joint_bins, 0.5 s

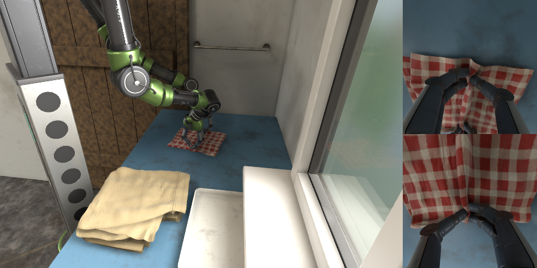R joints 6 -3 75 31 -98 49, 375 -194 17, 0 0 -100, 54 -84 0, 0, tips 0 -13 144, 12 6 144, -12 3 145. L joints -36 23 40 30 -28 136, 504 -115 18, 0 0 -100, 54 -84 0, 0, tips 0 7 145, 12 -9 146, -12 -9 146. Torso joints 776. Base. Camera -217 -929 597, 58 66 -48, 76 -65 2

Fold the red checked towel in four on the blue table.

126 122 145 127 122 135 0 128 128 128 128 128 128 128 128 128 129 115 159 120 116 139 0 128 128 128 128 128 128 128 128 128 128 128 128 128
